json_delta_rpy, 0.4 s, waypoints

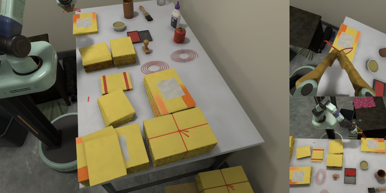R 227 405 192, -9 63 -77, 99 14 0, 1. Camera 404 -657 717, 13 58 -80, 97 -23 0

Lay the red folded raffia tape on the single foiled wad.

{"arm": {"position": {"x": 7.0, "y": 27.0, "z": -53.4}, "rotation": {"roll": 2.4, "pitch": 0.4, "yaw": 1.0}, "grip": 0.00}}
